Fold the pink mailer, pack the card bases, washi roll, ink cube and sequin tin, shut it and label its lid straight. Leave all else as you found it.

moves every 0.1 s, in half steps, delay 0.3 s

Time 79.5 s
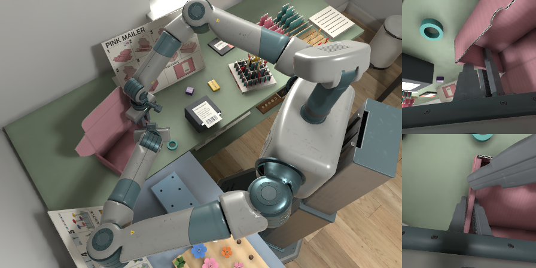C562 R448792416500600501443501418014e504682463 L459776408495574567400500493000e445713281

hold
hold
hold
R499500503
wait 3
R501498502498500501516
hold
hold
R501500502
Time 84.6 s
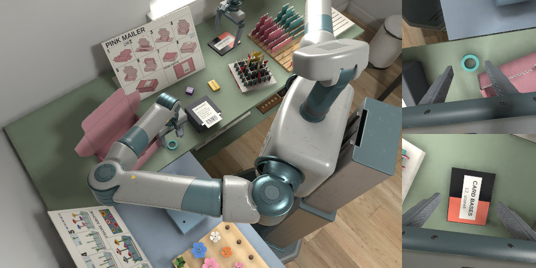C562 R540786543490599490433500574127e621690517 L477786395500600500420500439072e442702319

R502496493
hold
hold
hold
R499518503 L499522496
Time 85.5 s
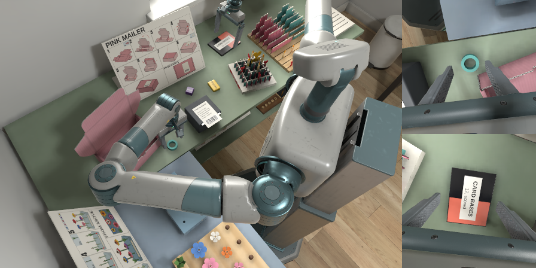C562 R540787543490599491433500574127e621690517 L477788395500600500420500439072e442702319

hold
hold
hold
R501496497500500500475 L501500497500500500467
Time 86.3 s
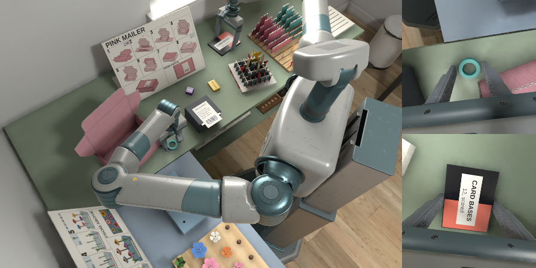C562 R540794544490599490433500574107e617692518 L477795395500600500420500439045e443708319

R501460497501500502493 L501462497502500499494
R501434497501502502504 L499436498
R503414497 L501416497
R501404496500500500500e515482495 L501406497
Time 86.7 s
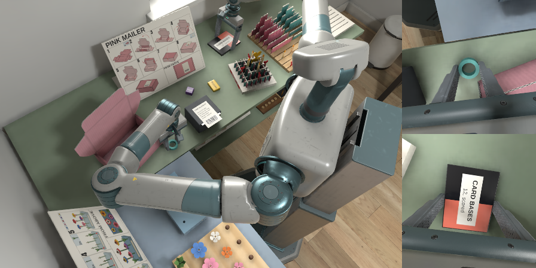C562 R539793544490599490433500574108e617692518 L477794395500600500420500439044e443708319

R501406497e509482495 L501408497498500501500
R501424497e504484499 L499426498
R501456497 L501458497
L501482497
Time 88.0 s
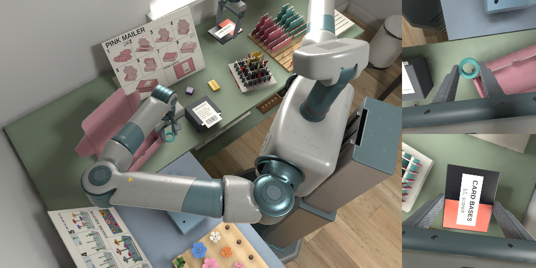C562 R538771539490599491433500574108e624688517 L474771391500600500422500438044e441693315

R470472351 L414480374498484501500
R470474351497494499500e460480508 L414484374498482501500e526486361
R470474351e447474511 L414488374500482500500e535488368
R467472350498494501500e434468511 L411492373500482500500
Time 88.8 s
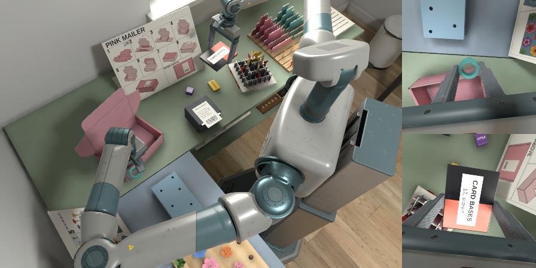C562 R527763490490599491429499570108e617684518 L444765349501600501436501423044e447688267

R427490365498496501500e335452485 L490500484
R421494369498494501500
R412496375
R403500380498494501500
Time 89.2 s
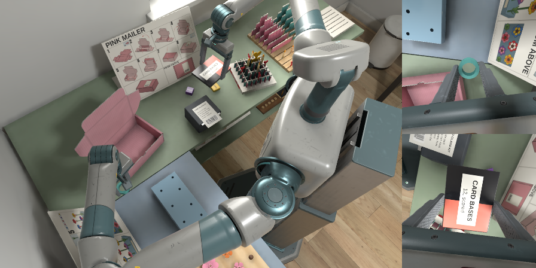C562 R518760466491599491427500568108e596678519 L436765337500600500440500420044e452689254

R393504388e334484441
R389508393498496501500e341490430
R385508399499496503500e353494424
R384510402499496503500
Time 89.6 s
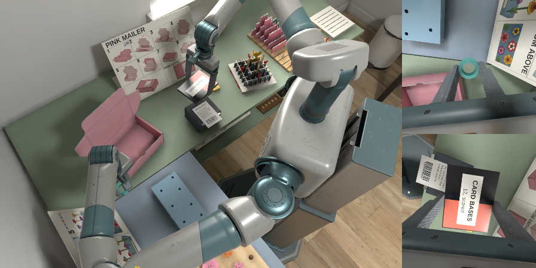C562 R502760445492599490425500566108e566671513 L436766337500600500440500420044e452689254

R382512403499496503500
R380512403499496503500
R380512403499496503500e385520401
R380512405499496503500e395520398
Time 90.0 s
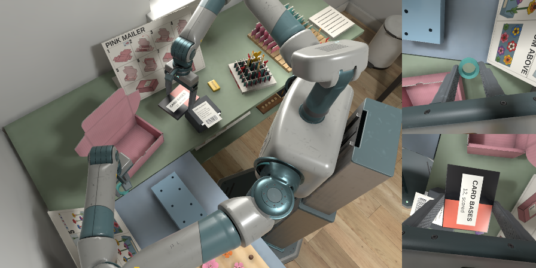C562 R482762427492599490423500564108e540670500 L436766337500600500440500420044e452689254

R380512405
R380512405499496503500
R384516408
R387524411499496504500
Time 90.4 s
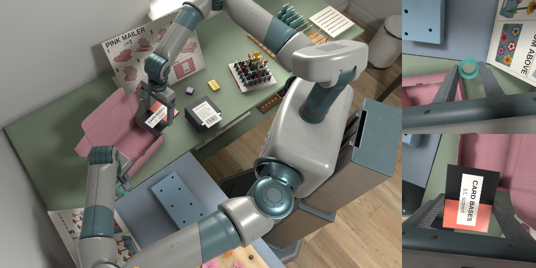C562 R461764410493599489422501562108e520673484 L436766337500600500440500420044e452689254

R404546424
R432574446
R459594470
R481606490
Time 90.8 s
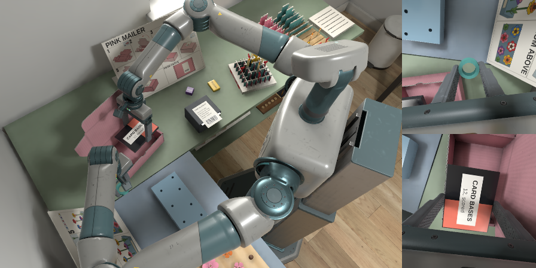C562 R441768394493599489420501561108e504679464 L436766337500600500440500420044e452689254

R494598500
R501580502
R501552502e495534485
R503524501
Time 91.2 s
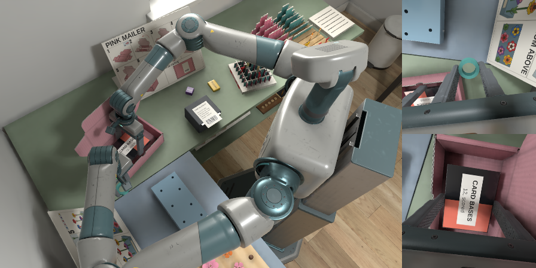C562 R434787388492599489420500560108e498693452 L436766337500600500440500420044e452689254

hold
hold
hold
R503498501
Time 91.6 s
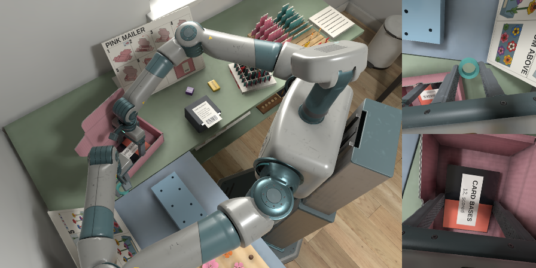C562 R434794388491599489420500560108e498697451 L436766337500600500440500420044e452689254

hold
R503498501 L503496503
R503498503
hold
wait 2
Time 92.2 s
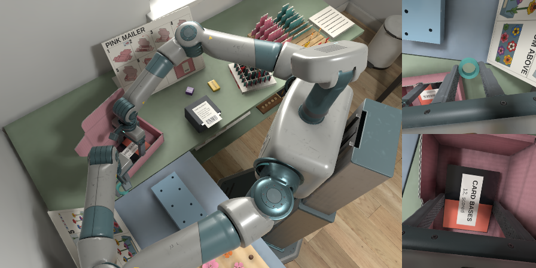C562 R434794389491599489420500560108e498697451 L436766337500600500440500420044e452689254

R503498501500498500510
R503498501500498500505
hold
hold
R503494501
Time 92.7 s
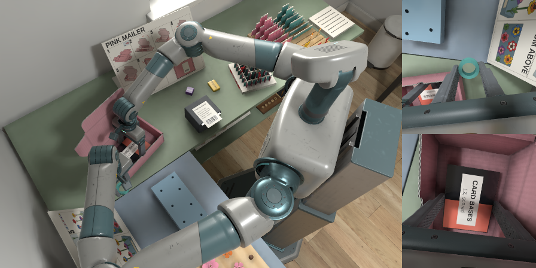C562 R434794389492599489420500560117e498697451 L436765337500600500440500420044e452689254

R503466501
R503432501
R503400501
R508386504500500500494
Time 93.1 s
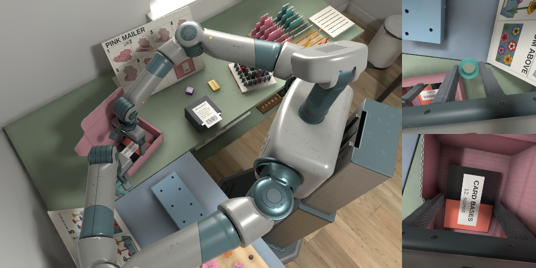C562 R434793389492599489420500560113e498697451 L436765337500600500440500420044e452689254

R528392518502498499500
R554410538504496499488 L505496507
R586440560503492497500 L505492532
R609468577503490497488e558456596 L509488565
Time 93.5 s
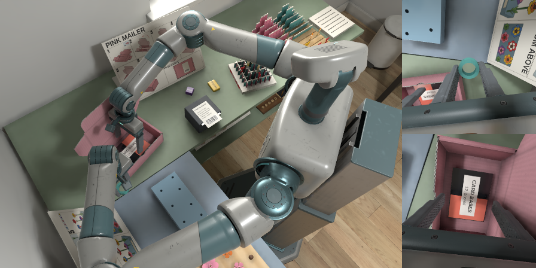C562 R434777389491599489420500560107e499688454 L436765337500600500440500420044e452689254

R624488589503488497500 L510484603
R628496594505488496489 L512486626e456492618
R628500596505488496500 L512494638e459492632
R625500597505488496493 L513504640
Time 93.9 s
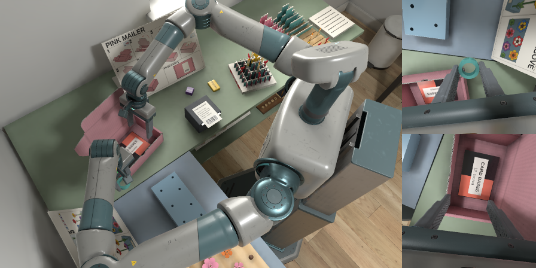C562 R451767402492599491417499555083e509676471 L436764347500600500440500420044e448688263

R617504604507486495500 L513520636
R606508615506486494497e597496590 L514536627
R593514626506484494500e598502583 L510564598
R580520633506484494500e603506580 L507586567
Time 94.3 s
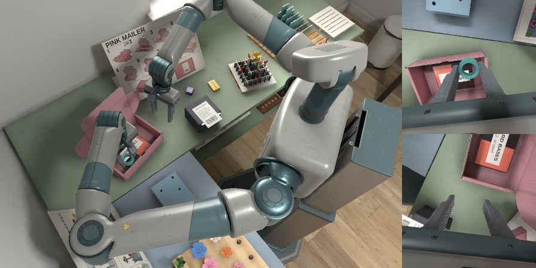C562 R472767419494600494413498549065e524673488 L438765371500600499440500420044e442688287

R569524637506484494500 L504600535
R557528639507486495500 L502600512
R548538633507486495500 L502584499
R544552622507488495500e571530538 L501560497
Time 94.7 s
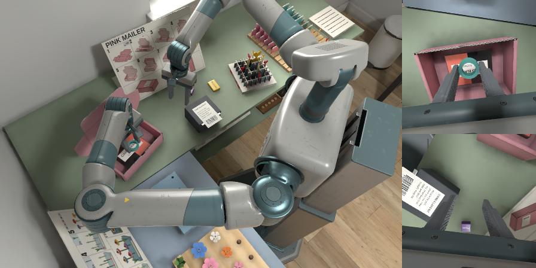C562 R485770439497600496409499541062e538673500 L439776384500600499440500420044e440692300

R532568588505490496500 L502534499
R519574553
R508556523
hold
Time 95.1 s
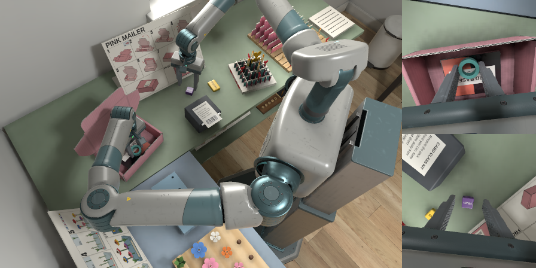C562 R493777461500600499406500534062e555677510 L439790385500600500440500420044e441702302

L501498496
R501498497
hold
hold
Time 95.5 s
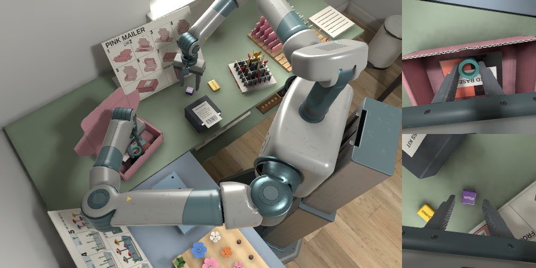C562 R495786466500600500405500532062e558683512 L439791385500600500440500420044e441703303

hold
R501498496
R501496496 L501498496
hold
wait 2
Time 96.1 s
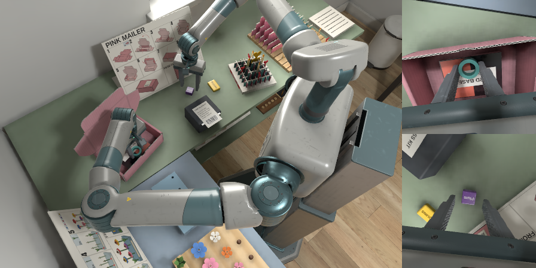C562 R495786466500600500405500532062e557683512 L439791385500600500440500420044e441703302

R502520499 L502498499500502500511
R502542499 L502494499
R504550499 L501470497
R502542499 L499440498
R502524499 L499410498
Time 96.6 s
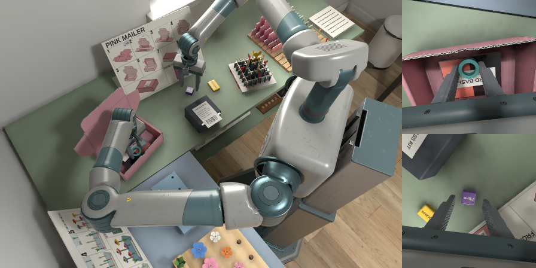C562 R495787466500600500405500532062e557683511 L439791385500600500440500420048e441703302

R504510499501502502466 L501394496
L489394474
R502494499 L473404448
R501474497500500500500e497482497 L454424419e505458426
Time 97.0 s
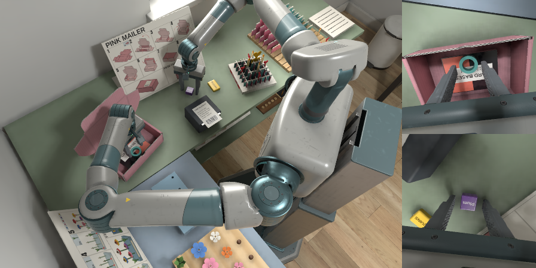C562 R495795466500600500405500532062e556688511 L439780385500600500439500421055e440696301

R499448496 L438442399e512466409
R501424496500500500494 L431456387e515476407
R501410497 L430466383e519488406
R502406499 L429472381e522494409
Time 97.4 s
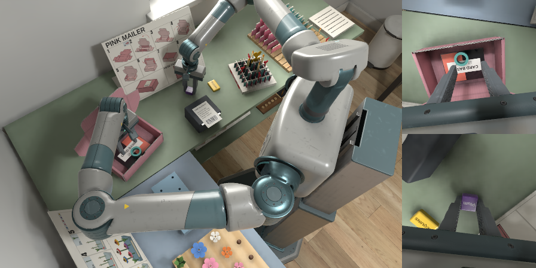C562 R495794466500600500406500533033e556687511 L435766378500600500439500421055e441689293

R502414499 L427480382e526494412
R502442499 L428488379
L430494383
R502490499 L439498397
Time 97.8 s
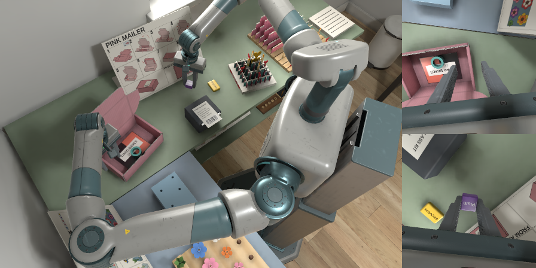C562 R495778466499600500406499533033e560677512 L421759355500600501439500421055e445685271

L451498418
L471498449
hold
hold
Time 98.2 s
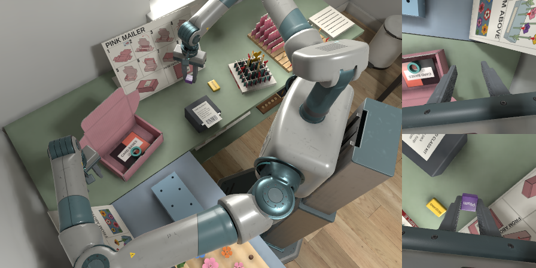C562 R495772466500600500405500533033e561675512 L410758338500600501439501421055e449686262

hold
hold
hold
L503498501
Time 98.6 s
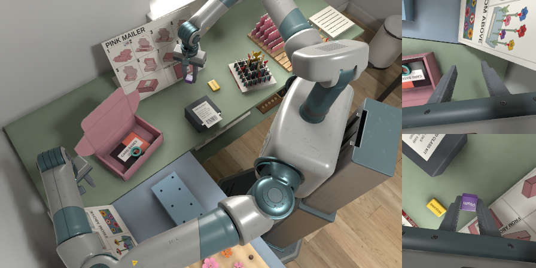C562 R495772466500600500406500533033e561675512 L406758331500600500439500421055e450686258

R503500501 L503498503
hold
hold
hold
R491492469500492500500
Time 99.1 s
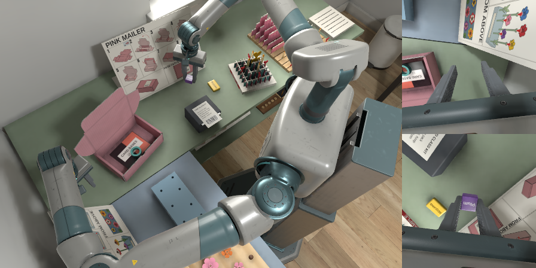C562 R495772466500600500405500533033e560675512 L406758332500600500439500421055e450686259

R477488438500484500500
R461482404502474499500
R451480384500470500500e395486445
R444480374500468500500e386484433
R439480373498466501500e385490423
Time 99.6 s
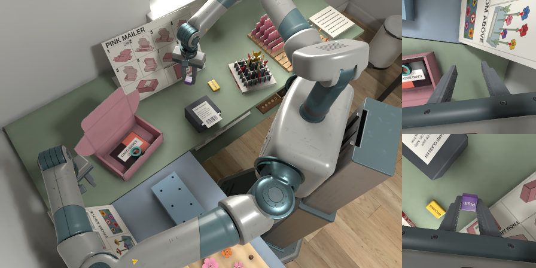C562 R493772462500600500404500529033e557675510 L406758332500600500439500421055e450686259

R432482376500466500500e387494418
R427486380498468501500e391500410
R420488384498468501500
R413492389499470503500
